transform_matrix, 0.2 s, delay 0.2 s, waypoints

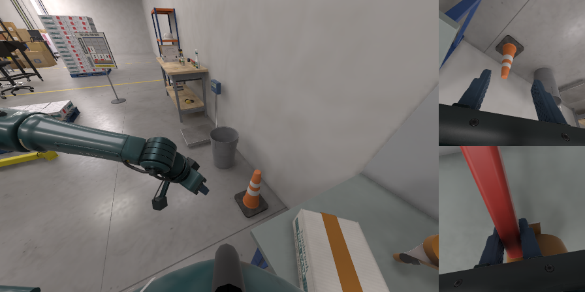R 337 -711 146, 14 -25 -96, -86 -51 1, 22. L 404 86 217, 33 -24 -91, 57 82 -1, 60. Base. Camera 116 3 607, 79 3 -62, 4 -100 0
right matrix: 0.492 -0.859 0.141 0.337 -0.821 -0.512 -0.253 -0.711 0.290 0.008 -0.957 0.146; gripper: 0.022
left matrix: -0.751 0.571 0.332 0.404 0.519 0.821 -0.238 0.086 -0.409 -0.006 -0.913 0.217; gripper: 0.060
base: 0.000 0.000 0.000

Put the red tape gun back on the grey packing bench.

right matrix: 0.451 -0.885 0.114 0.339 -0.856 -0.465 -0.227 -0.716 0.254 0.004 -0.967 0.113; gripper: 0.000
left matrix: -0.754 0.566 0.333 0.404 0.514 0.824 -0.237 0.087 -0.409 -0.008 -0.912 0.217
